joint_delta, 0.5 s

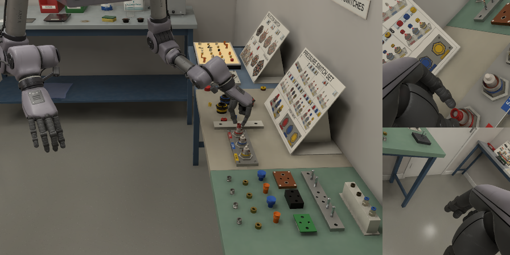R joints -22 12 135 6 -76 9, 350 -300 214, 0 0 -100, 100 0 0, 96, tips 15 -12 123, 26 105 124, 5 106 125, -16 106 122, -40 102 103. L joints -16 8 100 -21 -59 53, 368 382 71, 0 0 -100, -74 -67 0, 7, tips 14 -29 125, 21 -59 127, 5 -44 67, -11 -41 60, -27 -38 55. Torso joints 694. Base. Camera 1361 -521 781, -72 49 -49, 56 83 1

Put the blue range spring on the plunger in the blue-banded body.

R500501500500500501500t500500500i500500500m500500500r500500500l500500500 L349640583567537605512t501507500i501489499m500501507r500501505l500501504 B500500500
